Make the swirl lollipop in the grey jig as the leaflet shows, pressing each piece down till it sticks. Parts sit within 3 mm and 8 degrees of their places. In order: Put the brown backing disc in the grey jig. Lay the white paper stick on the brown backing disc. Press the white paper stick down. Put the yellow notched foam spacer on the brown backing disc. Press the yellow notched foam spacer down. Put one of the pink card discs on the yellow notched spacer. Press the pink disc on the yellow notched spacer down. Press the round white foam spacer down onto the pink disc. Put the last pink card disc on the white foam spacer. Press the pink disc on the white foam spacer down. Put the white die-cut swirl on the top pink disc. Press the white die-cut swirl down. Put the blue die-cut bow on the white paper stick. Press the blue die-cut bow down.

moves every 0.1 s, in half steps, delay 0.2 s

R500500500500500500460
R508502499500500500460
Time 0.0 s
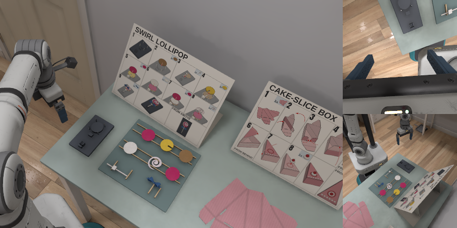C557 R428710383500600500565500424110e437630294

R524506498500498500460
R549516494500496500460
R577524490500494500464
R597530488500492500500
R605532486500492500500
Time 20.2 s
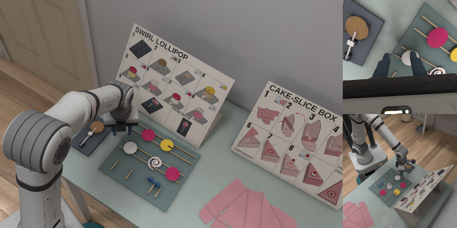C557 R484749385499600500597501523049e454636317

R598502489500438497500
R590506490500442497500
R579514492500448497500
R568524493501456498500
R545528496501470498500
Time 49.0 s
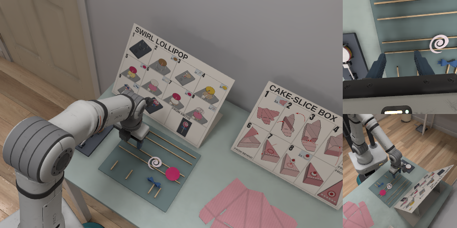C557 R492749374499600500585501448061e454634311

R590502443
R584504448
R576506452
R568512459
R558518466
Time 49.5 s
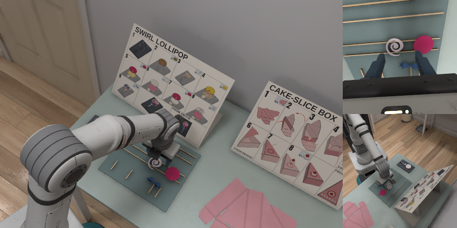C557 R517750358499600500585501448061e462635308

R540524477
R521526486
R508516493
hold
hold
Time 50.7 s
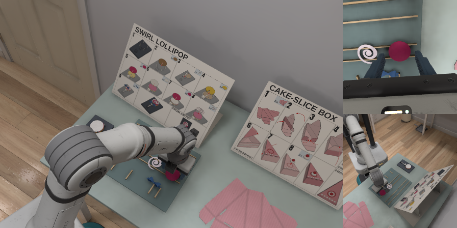C557 R524759354500600500585500448061e470638310

R500518500
R500514500
R498508499
R498504499
R500502500
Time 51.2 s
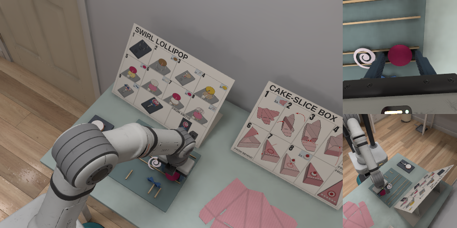C557 R524762354500600500585500448061e472639312

hold
R500500500500500500487
hold
hold
hold
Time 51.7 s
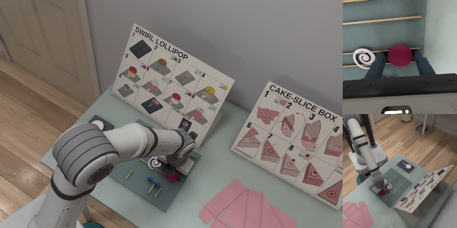C557 R524762354500600500585500448050e472639312

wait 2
R500484500
R499468502
R486450509
R468440519
R445452534
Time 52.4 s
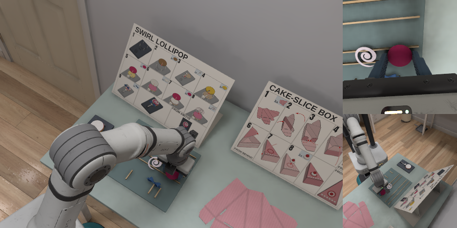C557 R523756355500600500585500448050e469637310

R426472545
R415490554
R408496556
R404500558
R404500561
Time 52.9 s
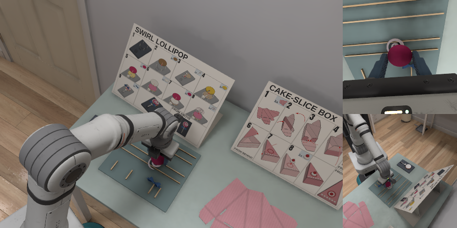C557 R503749367500600500585500448050e458634309

R404500561
R404500558502500501500
R404500558
R406500559
R412502557
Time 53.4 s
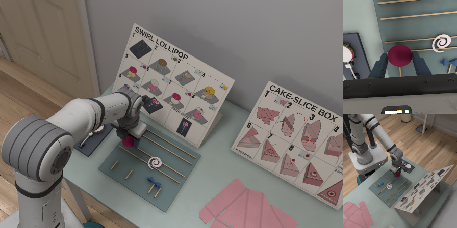C557 R480749381500600500585500448050e450634314

R420504550
R430510543
R440516537
R458524526
R475524516
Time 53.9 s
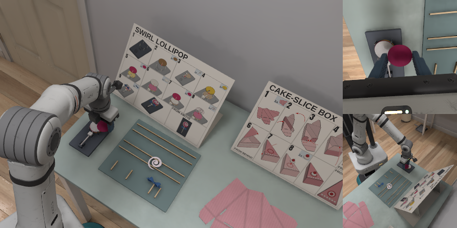C557 R457751395500600500585500448050e445637322

R491516506
hold
R500500500
hold
hold
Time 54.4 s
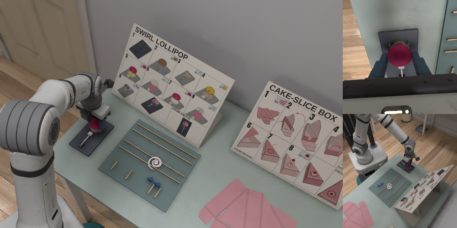C557 R454754397500600500585500448050e444638325

R500506500
R500512500
R500514500
R500514500
R500512500
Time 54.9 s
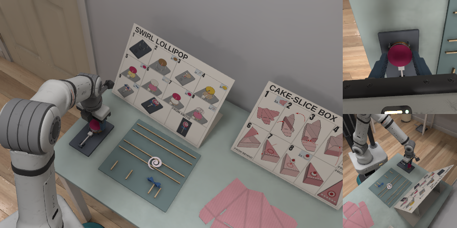C557 R454757397500600500585500448050e444639326

R500508500
hold
R500502500500500500508
hold
hold
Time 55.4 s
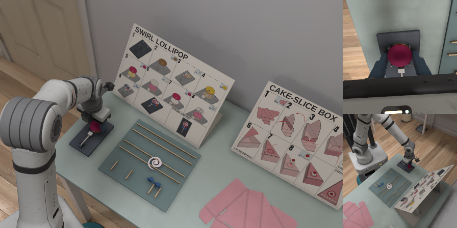C557 R454759397500600500585500448052e444639327

hold
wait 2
R500494500
R498488499
R498490499
R500496500
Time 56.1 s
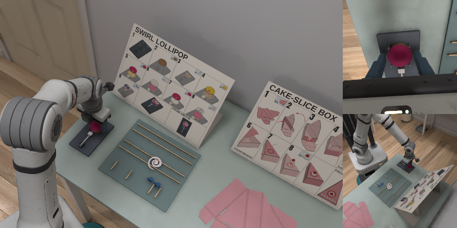C557 R454758397500600500585500448058e444639327

hold
R500498500500500500460
R500498500500500500460
R500500500500500500460
R500500500500500500466
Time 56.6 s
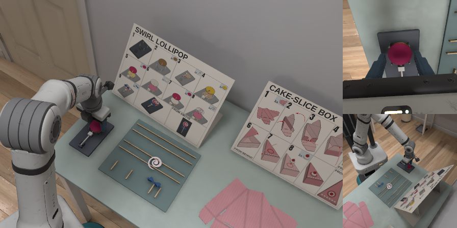C557 R454757397500600500585500448048e444639326

hold
hold
hold
hold
R500502500
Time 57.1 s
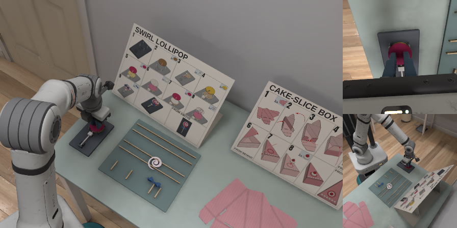C557 R454757397500600500585500448014e444639326

R500506500
R500508500
R500508500
R500506500
hold
hold
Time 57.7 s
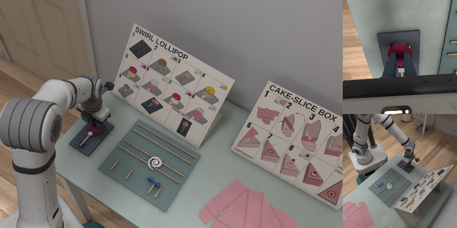C557 R454758397500600500585500448014e444639327

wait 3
R500494500
R504480498
R520464487
R540458473500500500540
R562468461500500500540
R574482455500500500540
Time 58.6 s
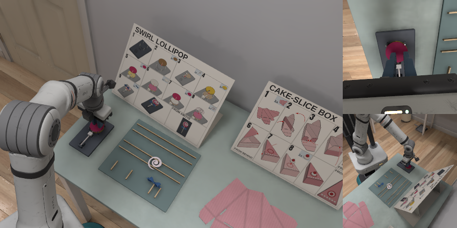C557 R460751393500600500586500448014e445637322

R580494450500500500539
R585498446
R586500445
R586500445
R586500445
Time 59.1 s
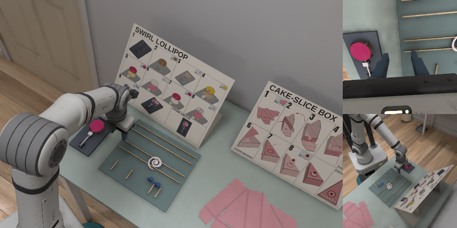C557 R480749381499600501585501448054e451634313

R585502446
R578504453
R567510460
R556518465
R547526470
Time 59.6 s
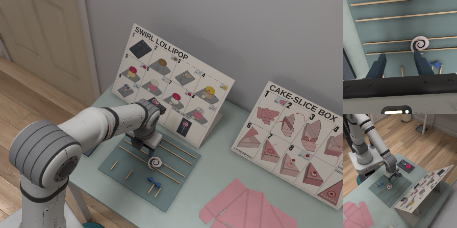C557 R502751367499600501586501448057e457634310

R532530481
R514528491
R505516496
hold
hold
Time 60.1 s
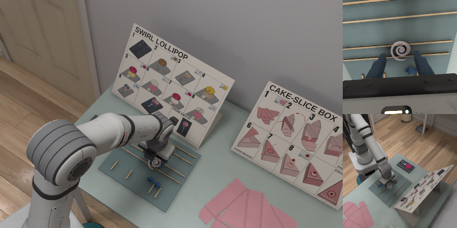C557 R508757363499600500586501448057e463636312

hold
R500508500
R500518500498498499500
R500522500
R498518499
R498512499
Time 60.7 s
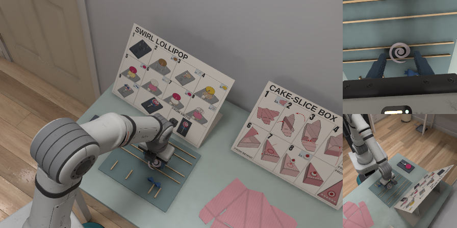C557 R508760364500600500586500449057e464637313

R500510500
R500506500
hold
hold
R500500500500500500488
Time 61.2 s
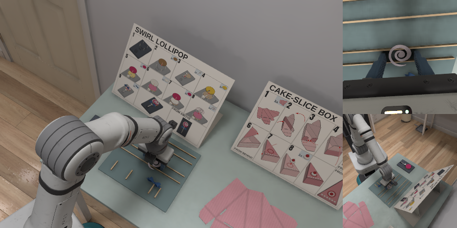C557 R508762363500600500586500449057e465638315

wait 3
R500500500500500500497
hold
hold
R500486500
R497470500
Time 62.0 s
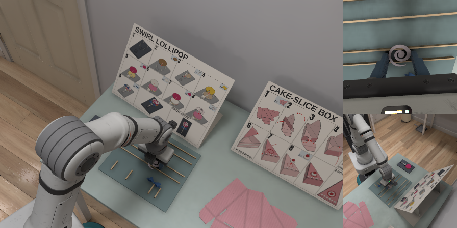C557 R508762363500600500586500449046e465638315

R488452506
R475444516
R454452531500502500500
R434470541500504500500
R421486548502506501500
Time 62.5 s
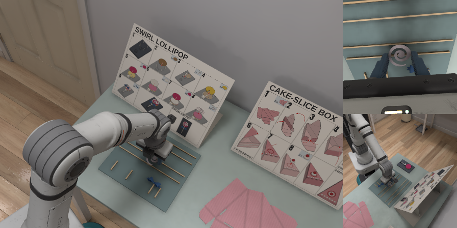C557 R502751367500600500586500448046e458635310

R415494554502506501500
R411498556500506500500
R411500556500506500500
R412502554
R412502554500504503500
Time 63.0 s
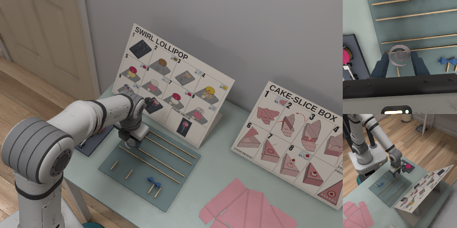C557 R480749381501600500583499444046e450634313

R419502552500506503500
R427506548502506501500
R436510542502504501500
R445518534
R463522522502502501500
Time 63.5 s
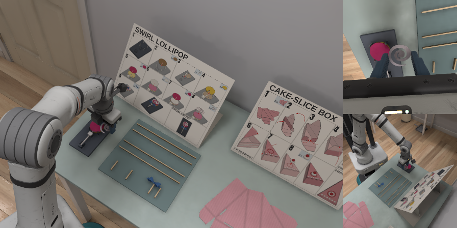C557 R459750394501600500580499440046e445636321

R480522513
R491514506
hold
hold
R501500498
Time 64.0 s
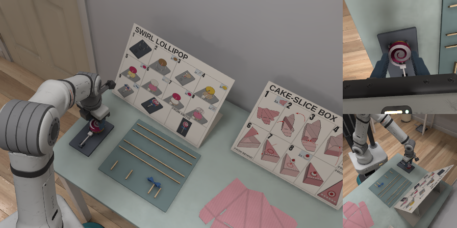C557 R454754397500600500580500440046e444638325

hold
hold
R500504500
R500510500
R500514500
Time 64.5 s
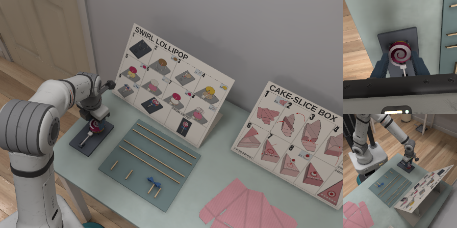C557 R454755397500600501580500440046e444638325

R500514500
R500510500
R500506500
R498504499
R498502499500502500508
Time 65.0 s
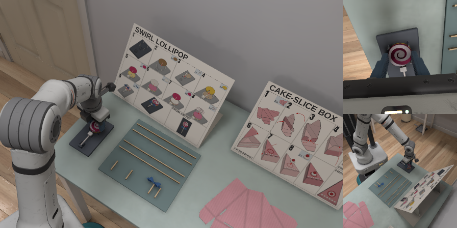C557 R454758397500600500580500440046e444639327

hold
hold
hold
hold
hold
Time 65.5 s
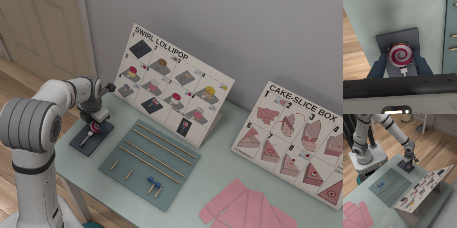C557 R454758397500600500579500439054e444639327

hold
hold
R500496500
R500494500
R502492501
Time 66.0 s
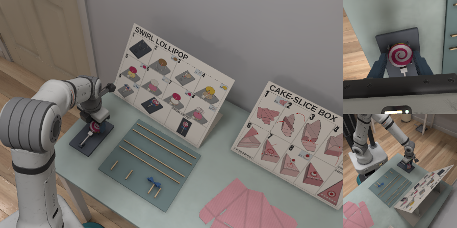C557 R454758397500600500579500439054e444639327

R502494501
R500496500
hold
hold
hold
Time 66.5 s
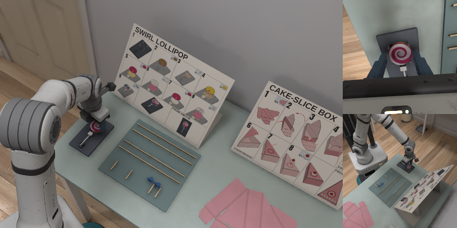C557 R454757397500600500579500439054e444638326

R500500500500500500460
hold
hold
hold
hold
hold
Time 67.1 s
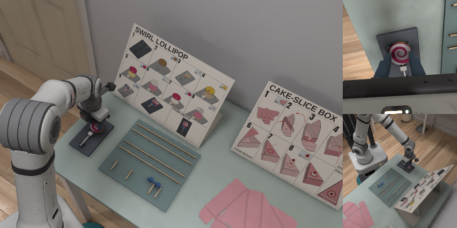C557 R454757397500600500579500439027e444638326

hold
hold
R500502500
R500504500
R500508500
R500508500
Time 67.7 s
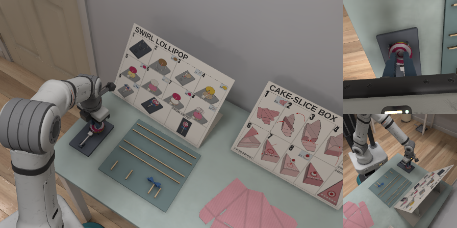C557 R454757397500600500579500439014e444639326

R500506500
hold
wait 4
R501492498
R504478495497500500500
R520464483495500504500
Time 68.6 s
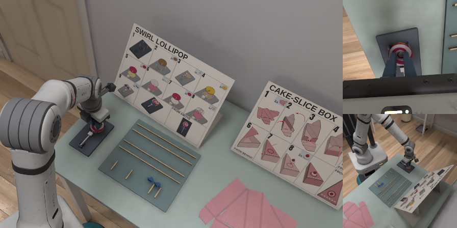C557 R454757397500600500579500439014e444639326

R538462466491500506540
R556472452487500508500
R565484444483502510500
R571494438482502511500
R575498434482502511500
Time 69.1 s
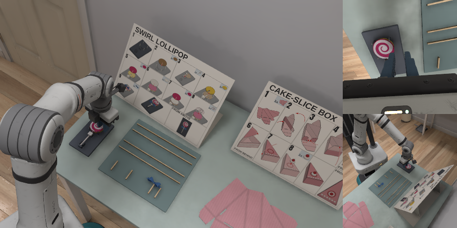C557 R465750387494599491579499439028e448637321

R574500431480500510500
R576502432480500510500
R575502434480502510500
R575500434480502510500
R576500432480500510500
